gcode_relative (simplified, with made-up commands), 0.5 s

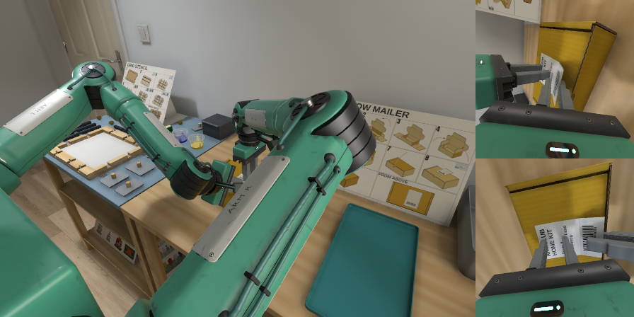R 670 -11 87, 0 -1 -100, -100 2 0, 29. L 600 -11 95, 81 -2 -58, -58 0 -81, 14. Base. Camera 118 -372 562, 68 50 -53, 58 -81 -2

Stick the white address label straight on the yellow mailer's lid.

T1 G91 G1 X-0.4 Y0.0 Z0.8 A0.0 B0.0 C0.0 S28.9
T2 G91 G1 X-10.9 Y0.6 Z8.3 A0.2 B0.2 C0.0 S14.1
